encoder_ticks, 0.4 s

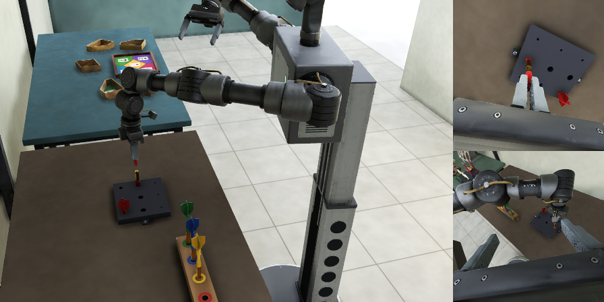R joints 114 52 -57 138 -66 17 -41, 404 -131 534, 38 69 -61, 87 -49 -1, 110. L joints 91 -20 -121 26 -76 29 160, 634 -2 156, 0 0 -100, -36 93 0, 7. Torso joints 920. Base. Camera 452 1421 1077, -9 -84 -54, -100 9 2
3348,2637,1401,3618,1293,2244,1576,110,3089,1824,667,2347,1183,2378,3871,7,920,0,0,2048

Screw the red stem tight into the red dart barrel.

3349,2635,1400,3618,1293,2243,1576,110,3079,1826,615,2373,1237,2408,3915,0,920,0,0,2048
